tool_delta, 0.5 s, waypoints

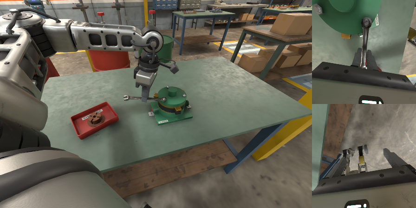R 347 203 47, 0 100 0, 83 0 -56, 110. L -42 312 379, -14 99 -2, -23 -5 -97, 16. Base. Head 34 43. Camera 1271, 0 68 73, 100 0 0

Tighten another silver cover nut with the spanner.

R503499501500500500500 L499479496507500506484 B500500500
